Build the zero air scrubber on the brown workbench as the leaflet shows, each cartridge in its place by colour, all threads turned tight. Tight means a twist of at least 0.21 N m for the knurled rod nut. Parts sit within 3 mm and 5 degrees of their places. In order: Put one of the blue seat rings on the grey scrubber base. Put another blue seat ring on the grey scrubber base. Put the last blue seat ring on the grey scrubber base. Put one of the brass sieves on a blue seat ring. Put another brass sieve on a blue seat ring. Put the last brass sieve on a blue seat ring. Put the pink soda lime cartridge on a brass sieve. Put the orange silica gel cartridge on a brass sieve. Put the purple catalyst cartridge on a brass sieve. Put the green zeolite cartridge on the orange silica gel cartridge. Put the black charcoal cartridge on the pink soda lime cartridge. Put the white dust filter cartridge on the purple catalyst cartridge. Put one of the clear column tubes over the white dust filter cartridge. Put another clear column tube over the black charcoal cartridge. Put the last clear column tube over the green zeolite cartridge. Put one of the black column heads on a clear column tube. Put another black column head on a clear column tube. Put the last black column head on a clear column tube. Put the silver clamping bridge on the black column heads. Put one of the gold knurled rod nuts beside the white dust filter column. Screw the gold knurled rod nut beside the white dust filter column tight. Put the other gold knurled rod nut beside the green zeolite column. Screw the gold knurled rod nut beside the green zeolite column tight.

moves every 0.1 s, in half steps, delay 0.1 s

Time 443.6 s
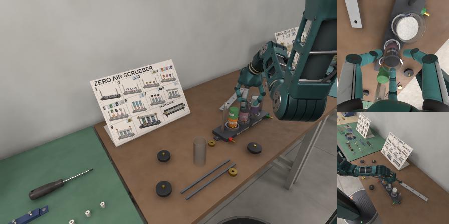C532 R579606423500600500544500410057t500463652i532518653m468519653e573560344

R496456497
R483454484500490500500
R466452468500478500500
R443450446500464500500
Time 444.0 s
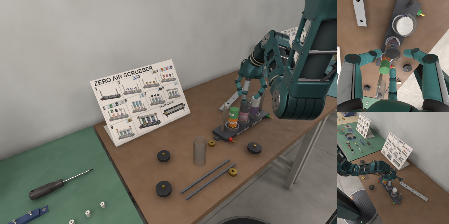C532 R578596422500600501546500411060t500462652i533519653m467519653e573560345

R427452432498452501500
R423460425498444501500
R425468428498442501500
R430478433498444501500
